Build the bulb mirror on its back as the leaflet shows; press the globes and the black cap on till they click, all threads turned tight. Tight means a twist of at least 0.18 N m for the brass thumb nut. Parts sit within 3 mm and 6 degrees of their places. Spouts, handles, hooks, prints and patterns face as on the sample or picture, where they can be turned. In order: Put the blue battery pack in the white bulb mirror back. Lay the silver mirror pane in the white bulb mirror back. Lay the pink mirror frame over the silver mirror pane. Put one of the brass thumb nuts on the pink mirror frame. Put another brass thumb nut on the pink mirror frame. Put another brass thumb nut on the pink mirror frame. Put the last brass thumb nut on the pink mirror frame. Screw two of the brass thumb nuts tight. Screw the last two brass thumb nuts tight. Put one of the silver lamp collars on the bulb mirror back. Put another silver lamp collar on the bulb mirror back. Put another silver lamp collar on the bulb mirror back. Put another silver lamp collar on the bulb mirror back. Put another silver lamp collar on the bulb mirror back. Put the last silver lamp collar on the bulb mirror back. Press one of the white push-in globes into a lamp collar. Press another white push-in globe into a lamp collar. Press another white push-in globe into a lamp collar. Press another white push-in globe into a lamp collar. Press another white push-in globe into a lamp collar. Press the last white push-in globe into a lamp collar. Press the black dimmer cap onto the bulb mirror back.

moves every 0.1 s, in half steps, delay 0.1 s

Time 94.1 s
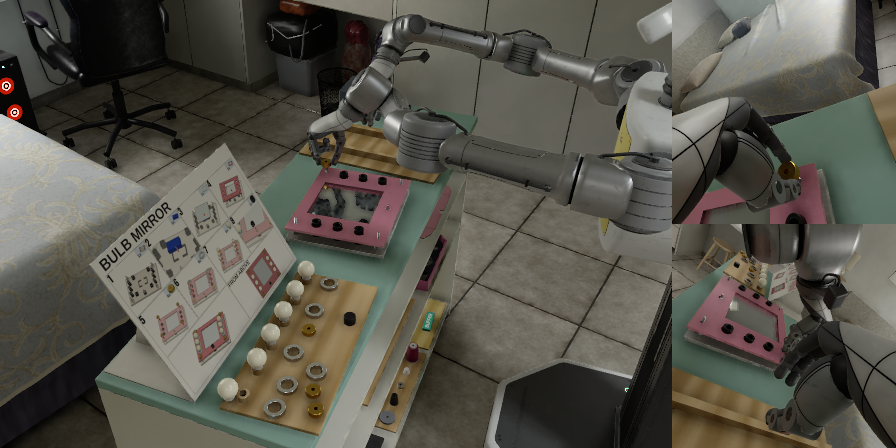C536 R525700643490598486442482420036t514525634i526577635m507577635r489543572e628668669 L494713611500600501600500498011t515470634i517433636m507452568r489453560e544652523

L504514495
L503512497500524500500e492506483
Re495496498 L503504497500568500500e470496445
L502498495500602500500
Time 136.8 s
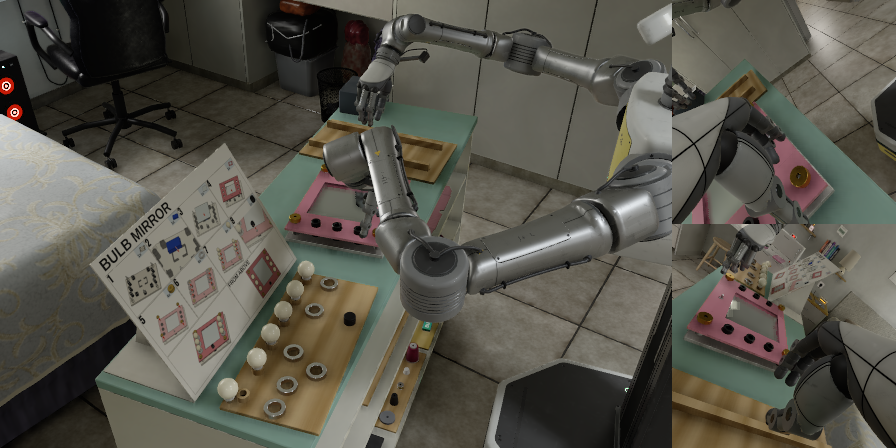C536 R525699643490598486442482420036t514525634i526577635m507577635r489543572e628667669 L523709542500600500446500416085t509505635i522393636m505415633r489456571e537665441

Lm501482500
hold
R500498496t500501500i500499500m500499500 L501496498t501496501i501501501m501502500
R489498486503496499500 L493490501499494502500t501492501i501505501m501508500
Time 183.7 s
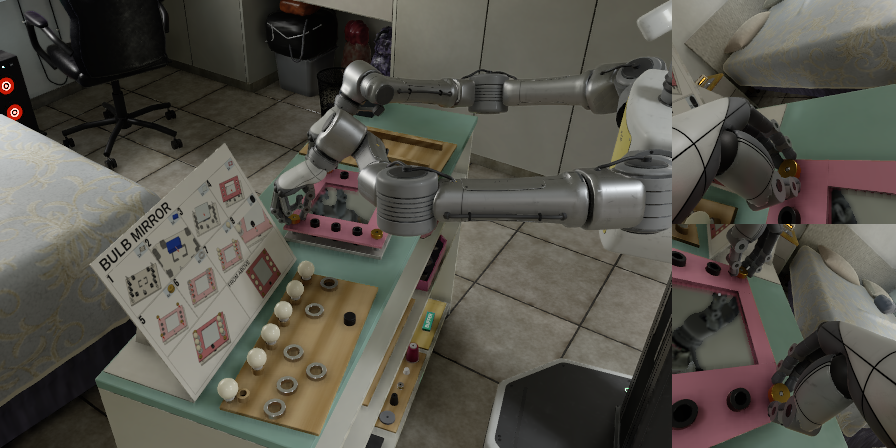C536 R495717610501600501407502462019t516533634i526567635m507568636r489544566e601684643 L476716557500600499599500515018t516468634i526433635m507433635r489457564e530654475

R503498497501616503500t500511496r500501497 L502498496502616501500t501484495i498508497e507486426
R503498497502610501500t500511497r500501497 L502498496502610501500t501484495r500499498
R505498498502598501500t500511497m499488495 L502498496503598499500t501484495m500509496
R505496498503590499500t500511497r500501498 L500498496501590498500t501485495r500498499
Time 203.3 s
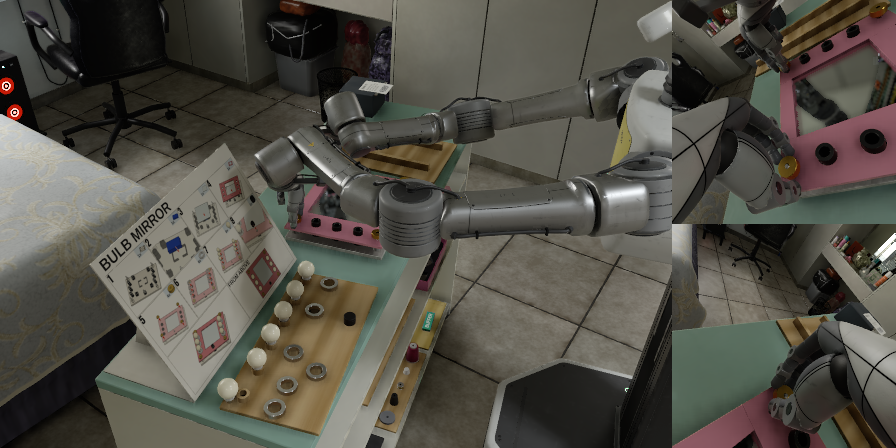C536 R495717610500600501479499598014t516535633i525561634m507569635r489547560e584687611 L476717556500600500496500400029t515471634i526427635m507427635r489455567e531654466

Rt497519494i500499500m499485494
Rt497519494
Rt498523492i499497499m499484493 L504498502500498500500r500500501
Rt498522492m499485493 L504498502500486500500
Rt497520493i499498499m499486494 L505496502500468500500e500478485
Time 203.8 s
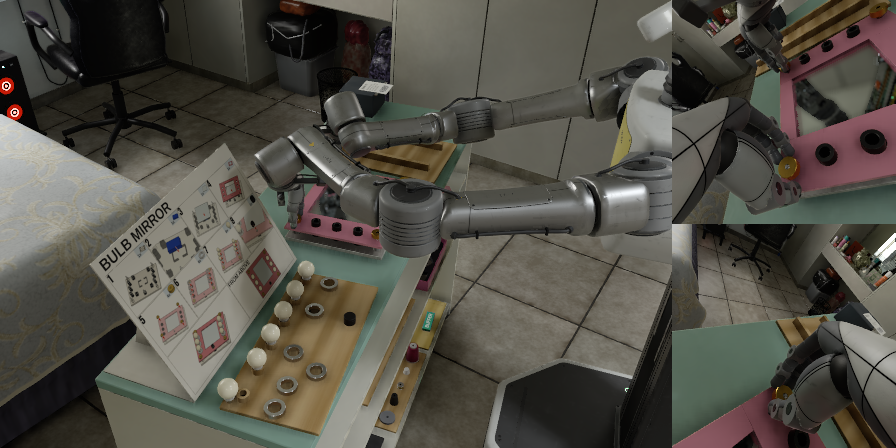C536 R495717610500600501479499598015t516534634i525562635m507569635r489546560e584686611 L477717556500600500497500400030t515472634i526426635m507426635r489457571e531654466

Rt497523492i499497499m500484493 L505496502499448502500e504454477
Rt497522492i500498499 L505496502499432502500
R504498502t497521492 L505498502502430501500
Rt497520493i500498499m499485494 L505498502502454501500
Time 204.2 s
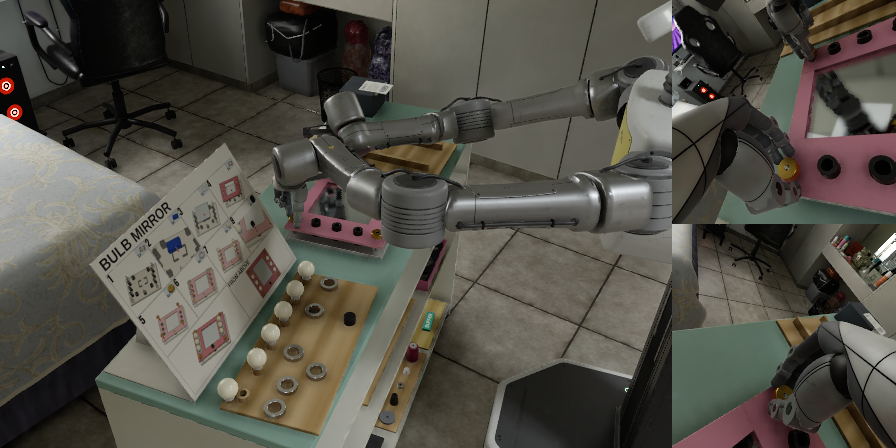C536 R495717610500600501479499598015t516535634i525562634m507569635r489546560e584686611 L477717556500600499531499405030t515472634i526426635m507426635r489457571e531646461

Rt497520493 L504498502502482501500
Rt496520493
Rt496520493i499499500
Rt496520493 Lt500499500i500501500m500502500
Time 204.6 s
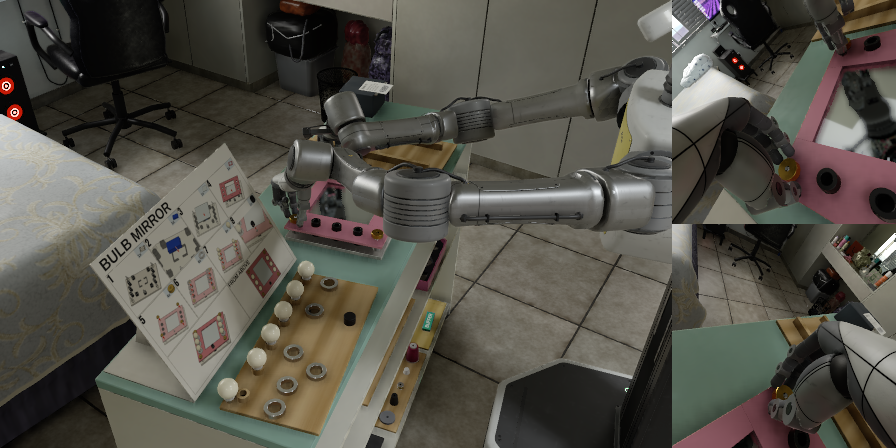C536 R495717610500600501479499598015t516534634i526562634m508570635r489546560e584686611 L477717557500600500550500413030t515472634i526426635m507426635r489457571e532644460

Rt496520493 L505498502t501496500i500504500m500505500
Rt496520493i500498499
Rt496519493 L504498502500502500500t501496500i500504500m500505500
Rt496520493 Lt500497500i500505500m501500500
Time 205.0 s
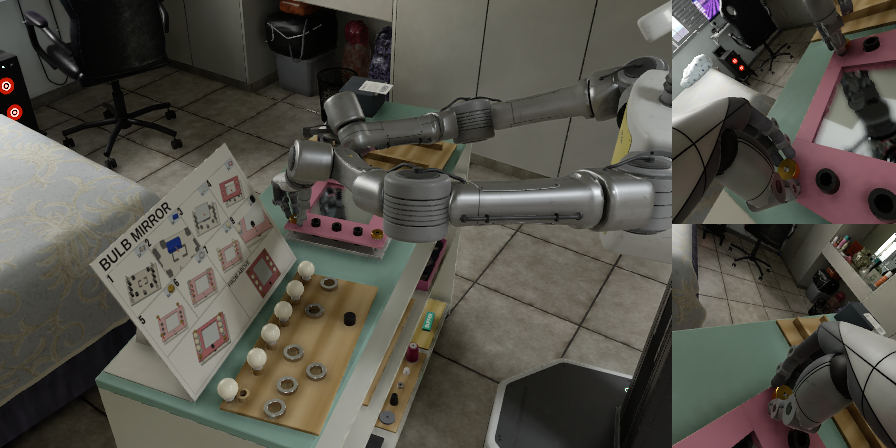C536 R495717610500600501479499598015t516535634i525562634m508570635r489546560e584686611 L477717557500600500549500413023t515469634i526430635m507430636r489457571e532644460

Rt496520493 L504498502500502500500t500501500m500499500
Rt496520493i499499500 Li500505500
Rt496520493 L504498502499504502500t501490497i499504498m499507497r500500499
Rt496520493m499485493 L503498499499506502500t502480494i498508497m499512496r500500497
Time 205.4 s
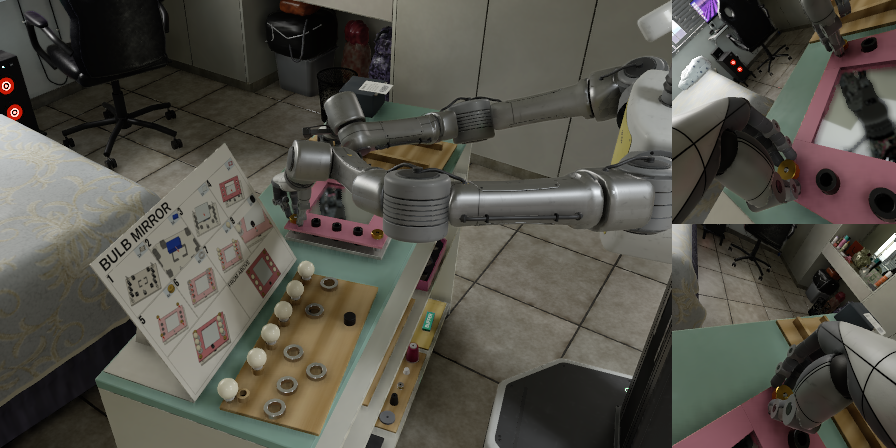C536 R495717610500600501479499598015t516534634i525562634m508570635r489546560e584686611 L477717557500600500548500412022t515470634i526433636m507430636r489457571e532644460

Rt496520493 L503498499500510500500t501486497i498505498m500508498
Rt496519493 L503498499500518500500t501484496i499508498m500508498r500500497
Rt496519493 L503498499500530500500t501482494i499509497m500509496r500500497
Rt495519493 L503498499498542499500t502479493i498511496m500511495r500500497
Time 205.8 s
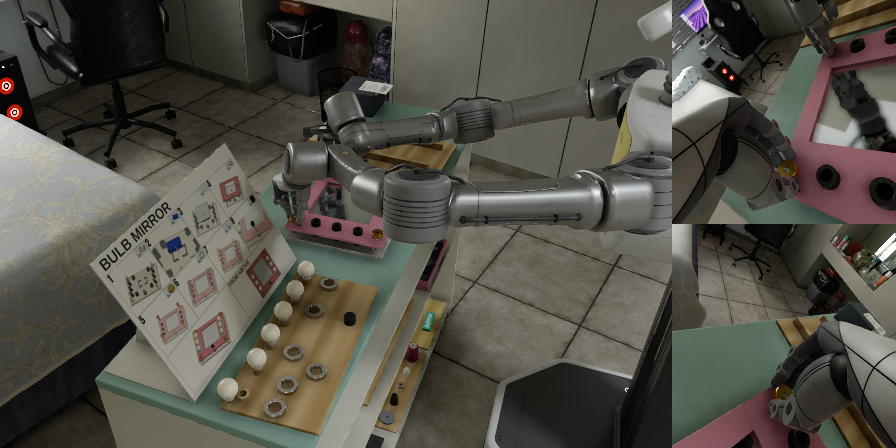C536 R495717610500600501479499598015t516534634i525563635m508570635r489546560e584686611 L477717557500600500538500408018t516467634i526433635m507432635r489457568e532644460

Rt495520493 L502498501498550499500t502476491i498513495m500513494r500500497
Rt495520493i500499499 L502498501500552500500t502474490i497514495m500514494r500499497
Rt495520493 L504496500500552500500t502473489i498515494r500499497
Rt495520493 L504498500500552500500t502473489r500499497
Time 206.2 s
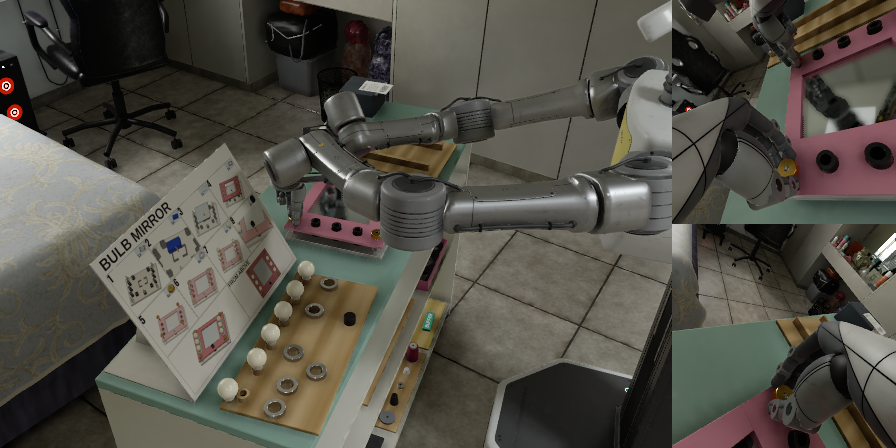C536 R495717610500600501479499598015t516534634i525562634m508569635r489546560e584686611 L477717557500600500505500400017t516466634i526432635m506433635r489456564e531650464

Rt495520493 L506498501500552500500t502473489
Rt496523492i500498500m498483493 L508496501498550499500t502473489i497517494r500499498
Rt496526490i500497499m498482492 L508496501498532499500t502473489m500511495
Rt496524491m499483492 Lt501473489r500499499
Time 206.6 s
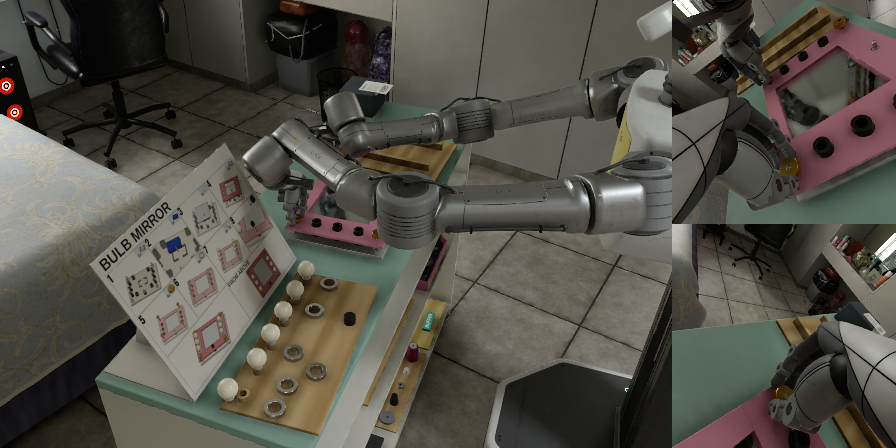C536 R495717610500600501479499598015t516534634i526562634m507569635r489546560e584686612 L477717557500600500471500404016t516466633i526432635m506435634r489455561e530655473

Rt495521492i499500500m500484493 Lt501473489r499499499
Rt496524491i499499500m499482492 Lt501473490
Rt495519493i500501501m499484493 Lt501473490
Rt495519493 L504498500500500500500t501473490
Rt494519493 Lt501473489
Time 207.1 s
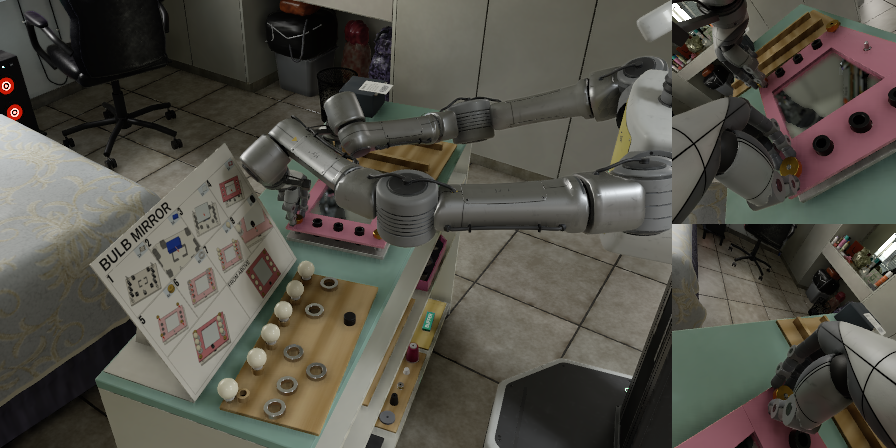C536 R495717610500600501479499598015t516534634i525562634m507569635r489546560e584686612 L477717557500600500469500405016t516466634i526431635m507435634r488454560e530656475

Rt494520493m499485493 Lt501473489m500509496
Rt494520493 Lt501473489
Rt494520493 Lt501473489
Rt494520493 L504498500500500500500t501473489
Rt494520493 Lt501473489
Rt494520493 Lt501473489
Rt494520493 Lt501473489
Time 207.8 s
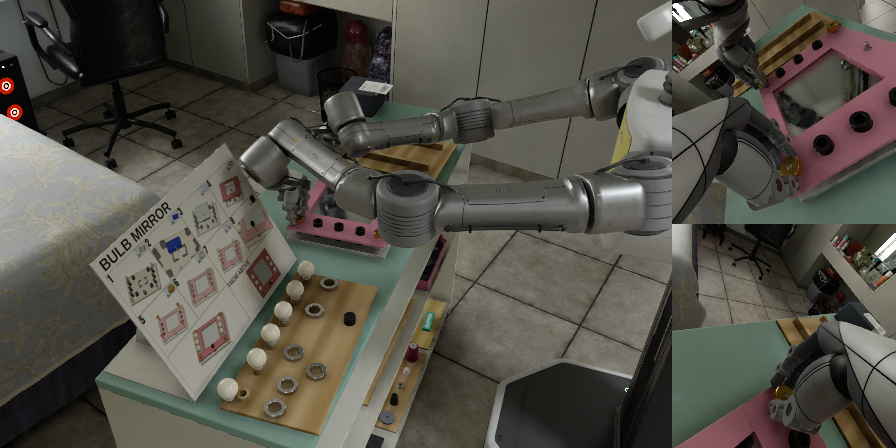C536 R495717610500600501479499598016t516534634i526563635m508569635r489546560e584686612 L477717557501600501470501405016t516465633i526431635m507436634r488454560e531656475

Rt496512496m499491496 Lt500483495i498511497m500505498
R502498501498502499500t499502500m500498500 L504496502499502502500t500497500i500502500m500501500
Rt500499500i500501500m500501500 L505496502497504501500t500501500i500499500m500499500
R502498501500502500500 L504498502497504501500
Rt500500499i500502500 Lt500500499i500499499m500499499
Rt500500499i500502500m500501500 Lt500500499i500499500m500499500
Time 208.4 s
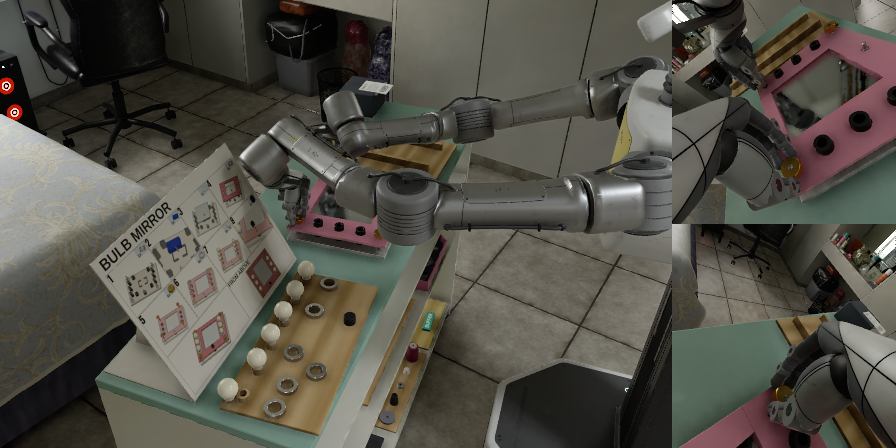C536 R495717610500600500480500598019t515532634i526563635m508571635r489546560e584686611 L477717557500600500468500405020t516468634i526430636m507434634r488454560e531656477

R504490500t499497500i500505500m500504500 L504490500t500503500i500496500m500495500
R504472500500498500500t499493500i500510500m500507499r500498505 L506472501500498500500t499507500i499494500m500490501r500502504
R514458498500490500500m499506500r500497507 L515456496500490500500i499495500r501503507
R535458490500478500500t499497500m499502500r500497507 L536456488499478502500t499504501i499498500r501503507
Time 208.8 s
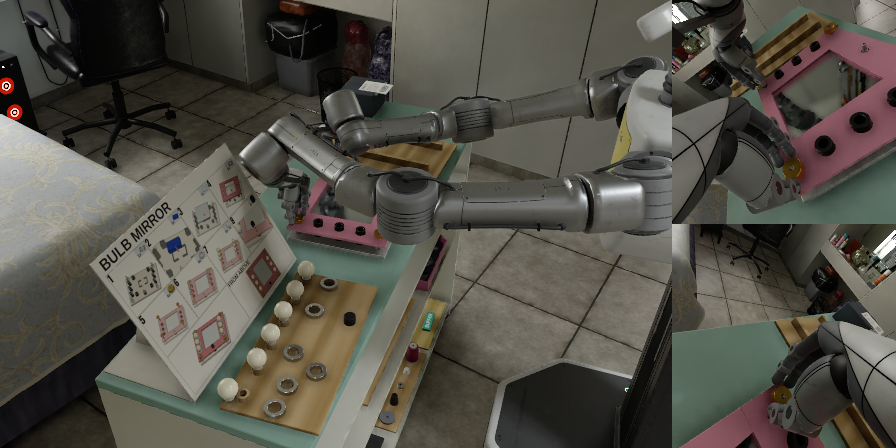C536 R495715610500600500480500598026t515529634i526569635m508575635r489546560e583685611 L477715557500600500468500405027t515470633i526426635m507430634r488454561e530655476

R556464483500468500500i500503501m499499501r500499506e530504570 L555466481501468503500r501501506
R569474478500464500500t500500501r500500505e537488593 L570476477502464501500i500501500r500500505e510462406
R578486478498462499500e542488591 L574484476501462498500e518458416
R580492479499462497500e544498577 L576490477501462498500e520460426
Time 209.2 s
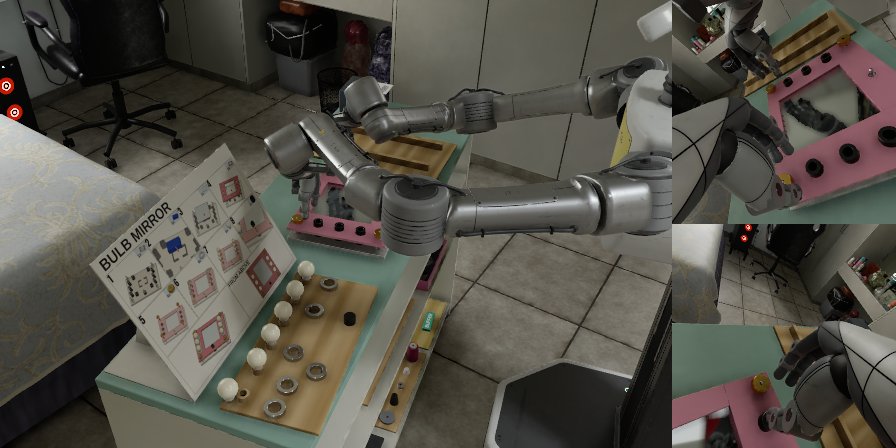C536 R504708607499600501461499592034t515526634i526576636m507576635r489543569e589685625 L486708553499600499488499401035t514475634i525424635m507424635r490457569e532647458

R578494478499460497500r500500501e544490573 L577494475501462498500
R577496475499460497500e542474572 L578496474500462500500
R577498475499462497500e542460572 L580498474501462498500
R579500476497462497500e545454571 L579500476501462498500
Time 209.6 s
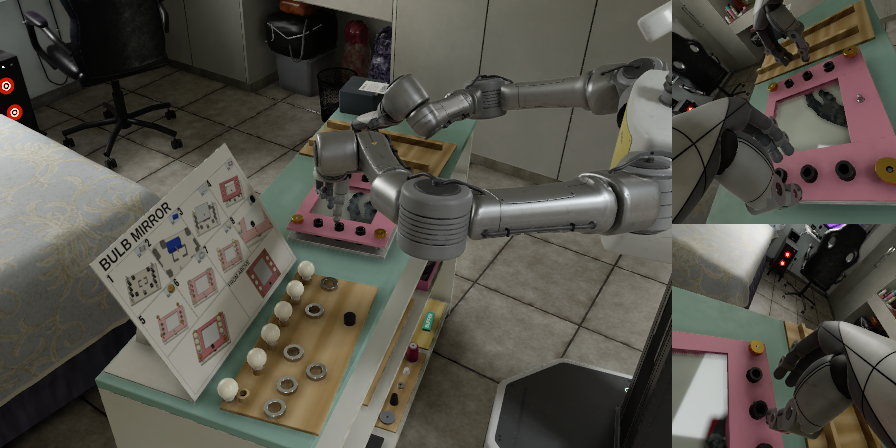C536 R520707602499600501437498578034t514525634i526576636m507576636r489543571e598683641 L502707548499600499515499401034t514475634i526424635m507424635r489457571e537638443

R576504477497462497500e545448566 L576504477501462498500
R573508478497464497500e543462555 L571506479500464500500
R564510480499468497500e539486540 L561510481500468500500
R548512486499474497500e533502528 L545512487503476499500
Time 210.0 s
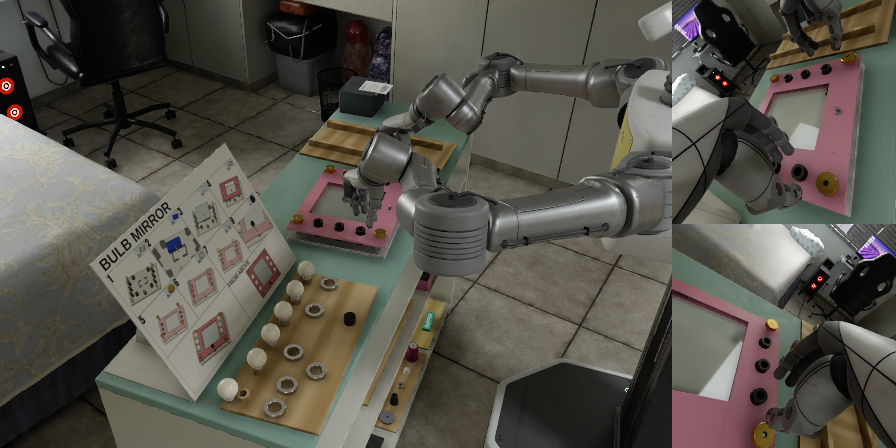C536 R535707597499600501419499558034t514525634i526576636m507576636r489543571e607674654 L517708543500600499541500409034t514475634i526424635m507424635r489457571e540639433

R530512492498466499500e536502527 L528512491501470498500
R513510495499434497500e554502540 L513508495498446499500
R504502500499404497500e570492549 L504502500500424500500
R503498503498392499500 L503498503500414500500
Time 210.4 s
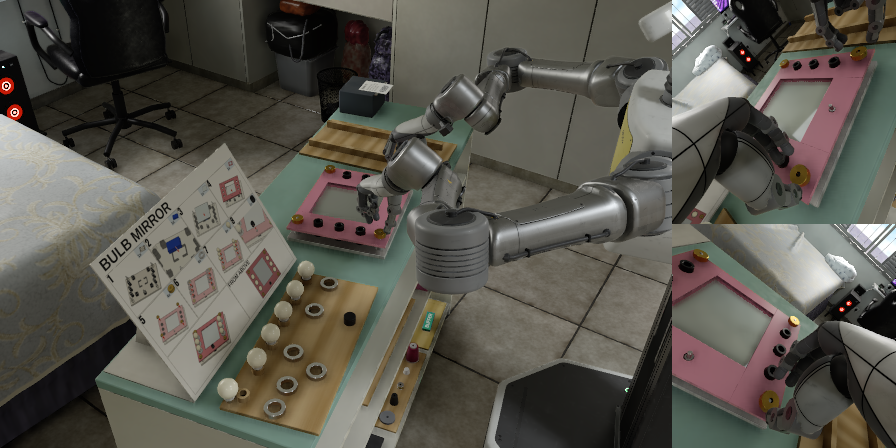C536 R542710595500600501405500531034t514525634i526576636m507576636r489543571e616674660 L524710540500600500564500423034t514475634i526424635m507424635r489457571e540644432

R503496503497390501500 L501498503500410500500
R501498503497388501500 L502498501497410501500
R499496502497388501500 L502498501497424501500
R497496501497390501500 L502498501497458501500
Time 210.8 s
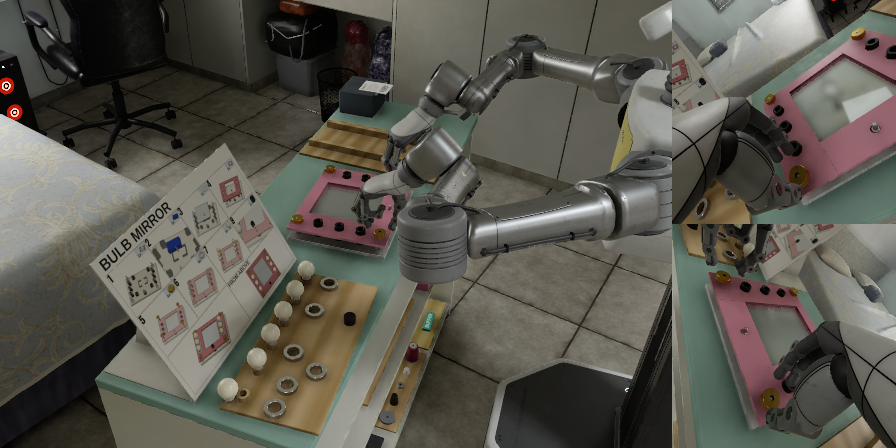C536 R543710595501600502407502463034t514525634i526576636m507576636r489543571e627667669 L524710541501600501595500468034t514475634i526424635m507424635r489457571e535650445

R498496499498390499500 L503500499497486501500
R500494496496390498500
R500494496496388498500 L501498498
R499494497498388499500
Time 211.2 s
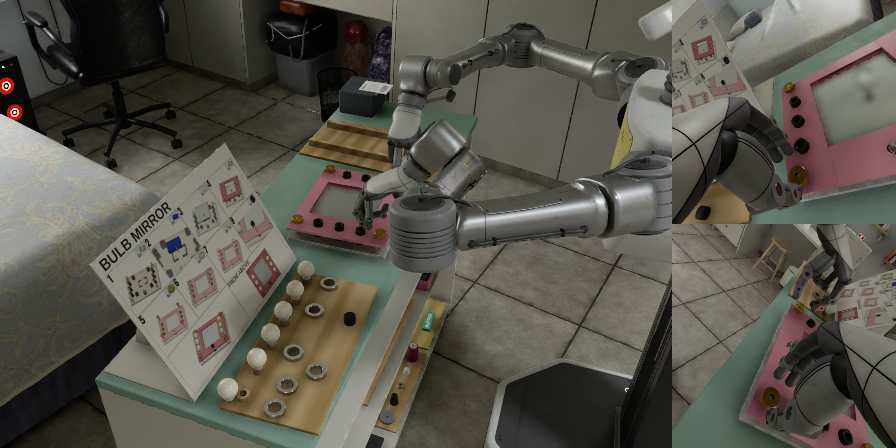C536 R542710596500600501470501405034t514525634i526576636m507576636r489543571e621660666 L524710541500600500600500495034t514475634i526424635m507424635r489457571e533651452

R502496496501388498500
R502496496501388498500e407494423
R502496496501404498500
R502496496501446498500
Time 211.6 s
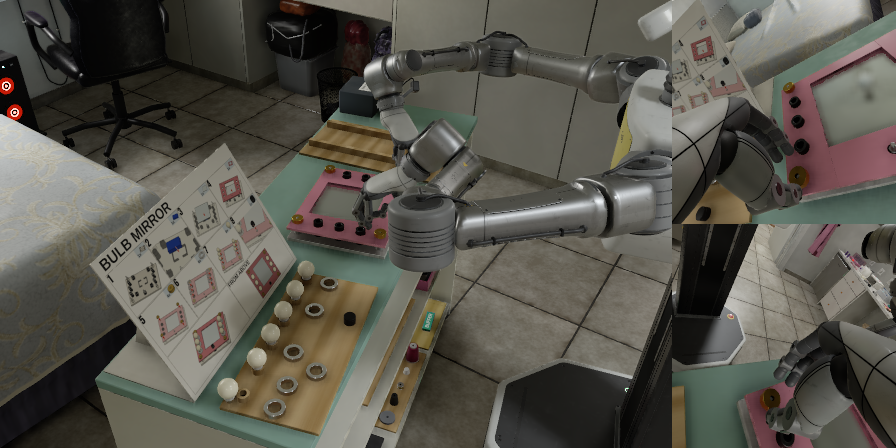C536 R542710596499600500548500412034t514525634i526576636m507576636r489543571e605662654 L524710541500600500600500495034t514475634i526424635m507424635r489457571e533651452

R503498499
R502498501501496498500
hold
hold
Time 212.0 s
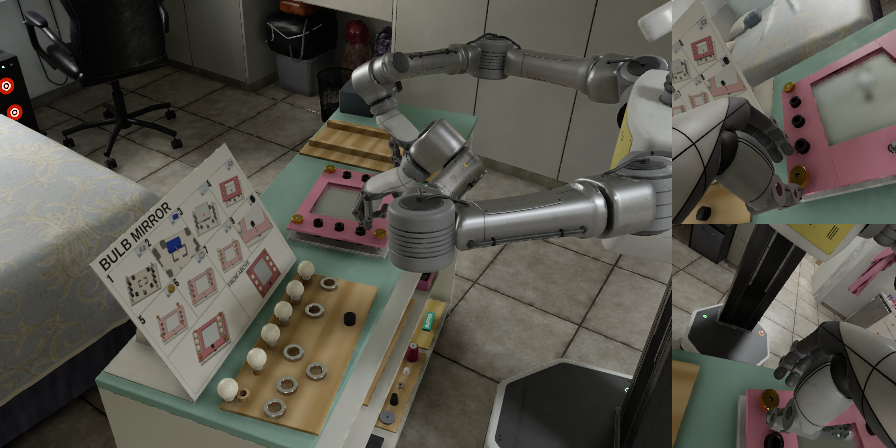C536 R542710595500600500568500427034t514525634i526576636m507576636r489543571e600661649 L524710541500600500600500495034t514475634i526424635m507424635r489457571e533651452

hold
R503510499t500502500i500498500m500498500 L504512502t500498500i500501500
R504522502t500504499m500498499 L505524502i500501500
R502530501t501513497i499493498m500494498r500500498 L504530502t501491498i500504499m500503499r500500499
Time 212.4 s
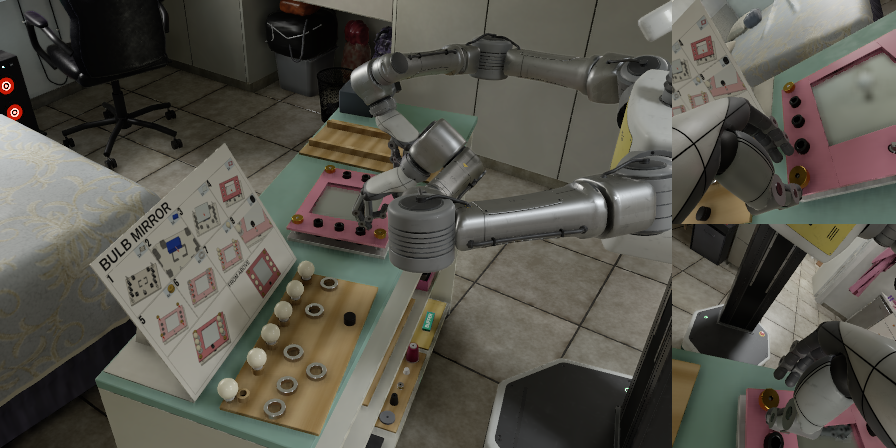C536 R542711595500600500568500427034t514526634i526575636m507576636r489543571e599661649 L524711541500600500600500495034t514474634i526425635m507424635r489457571e533651452

R502526501t500502500i500498500m500499500r499500500 L502526501t500498500i500501500m500501500r500500501
R503516499t500509498i499495499m500496499r500500499 Lt500498499
Rt500508498i500496499m500496499r500500497 L504504500t501490497i499504499m500504499r500500499
Rt499497500i500502500m500501500r500500501 Lt502479494i499510498m500509497r500500497
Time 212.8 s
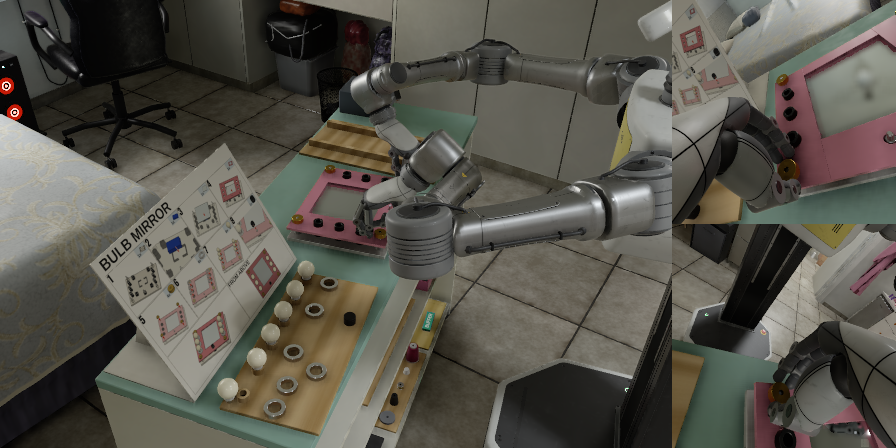C536 R542716595500600500568500427024t516532634i525571635m507572635r489543571e600665649 L524716541500600500600500495028t515470634i526426635m507425635r489457572e533655452

Rt499494501 Lt502479493i499511497m499510496
Rt499498501i500501501m500502501 Lt501486496i500505499m500505499r500500497
R503498499502502501500t500508499i500496500m500497500r500500499 Lt500488497r500500497
Rt501516496i499492498m500493498r500500497 L498498499t500488497r500500497
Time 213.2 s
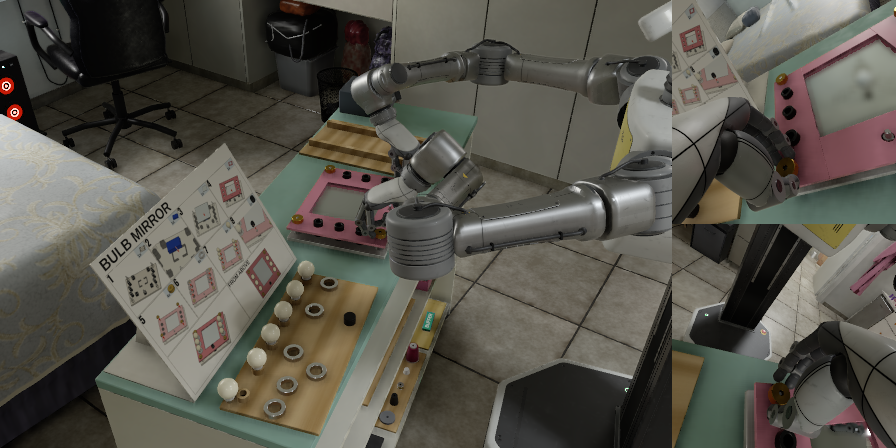C536 R542716595500600500568500427028t515529634i525572635m507573635r489543571e600665649 L525716541500600500600500495019t516465633i525431634m506429633r489457568e533656453

Rt500499500i500499500m500500501r501500500 L500498500500502500500t501487496r500500497
R503498499500502500500m500502501 Lt501487496r500499497
R503498499500504500500t500504499i500498500m500499500r500500501 L500498500500504500500t501485496i499505499m500505499r500499497
R502498501500506500500t501513497i500494498m500495498r500501497 L500498500500506500500t501485496r500499497
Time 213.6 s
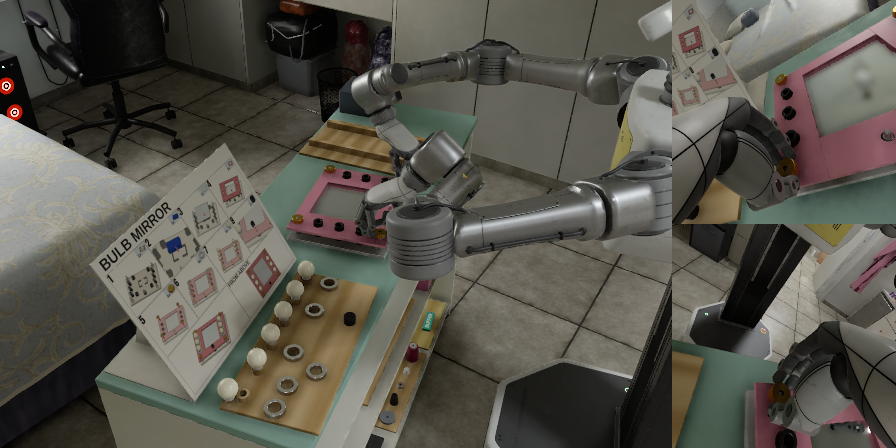C536 R542716595500600501567500426023t515531634i525570635m507571635r490543571e600665649 L525716541500600500600500494019t516466633i525431634m507430634r489456564e533655452

R500498500500512500500t502518495i499492498m500492497r500500497 L500498500500512500500t501485496
R502498501500522500500t501516496r500500497 L500498500502522501500t501485496r500499498
R503498499499556502500t501515496r500500497 L501500498502558501500t501485495
R503498499499592502500t501515496i499493498r500500497 L501500498500594500500t501485495r500498499e524478417
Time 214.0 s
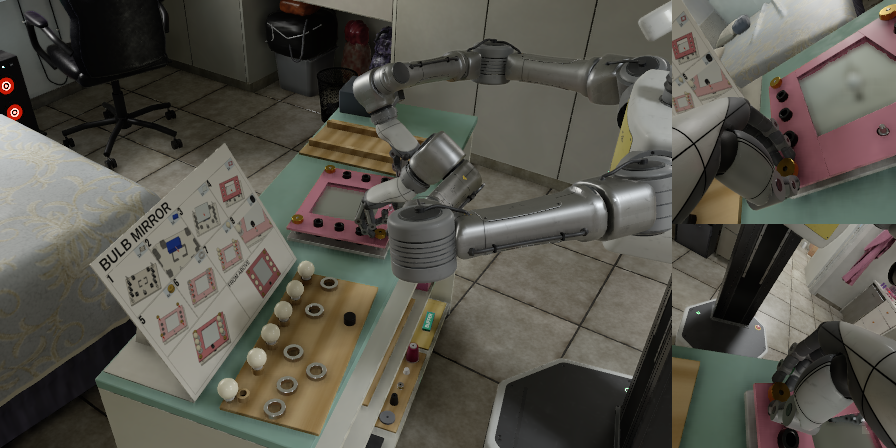C536 R542716595500600501560500420019t516534634i526568635m507569634r490544568e602665651 L524716541500600500599500485019t516466634i525432635m507430634r489455561e534655450

R504498500499612502500t501515496r500500497 L501500498500612500500t501485495
R504500502499614502500t501515495r500501497e582494561 L498500499502614501500t501485495
R502500501497606501500t501515495r500501497 L498500499503608499500t501485495
R502498501497598503500t501515495r500501497 L498500499501600498500t501485495e509424495
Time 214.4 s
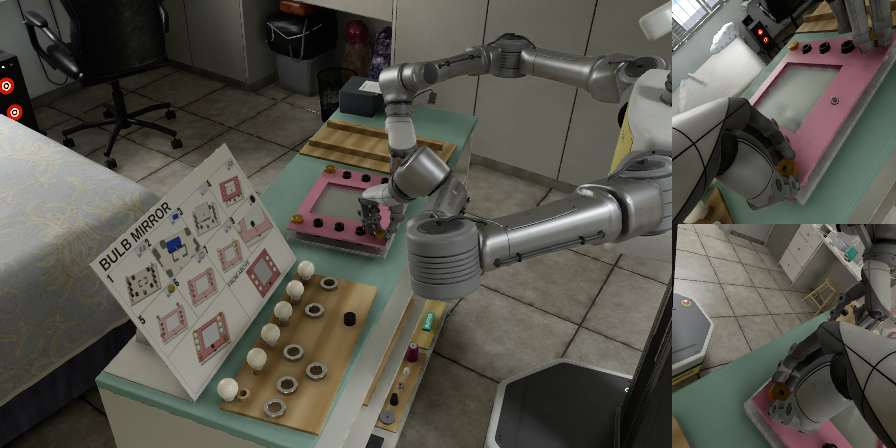C536 R542716595500600502501502400018t516534634i526568635m507568634r489544565e617665663 L525716541500600499571499430019t516466633i525432634m507430634r489453560e539649434

R503498499498588504500t501515496r500501498 L497500501503588499500t501485495
R503498499499578502500t501515496e532526512 L497498501503578499500t501485496
R503498499499572502500t501515496r500501499 L497498501502572501500t501485495
R503498499499574502500t501515495 L497500503500574500500t501485495e483522534
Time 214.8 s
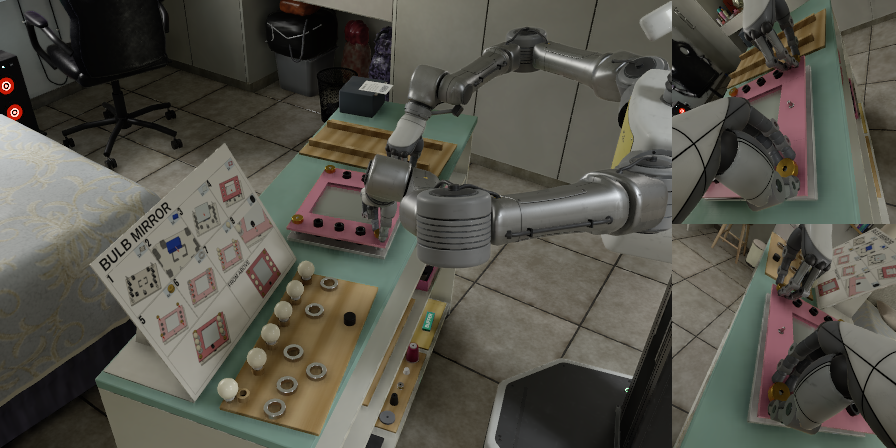C536 R543716595501600501433501426018t516534634i526568635m507569634r489545561e627665669 L524716540500600499504499400019t516466633i525432634m507430634r489453560e540634435

R503498497501588503500t501515496i498492498r500501499 L498500504500588500500t501485495
R502498496502602501500t501514495 L500498504501604498500t501485496
R501498498499612502500t501514495 L500498504501614498500t501485496
R501498498499616502500t501514495 L502498505499616497500t501485496
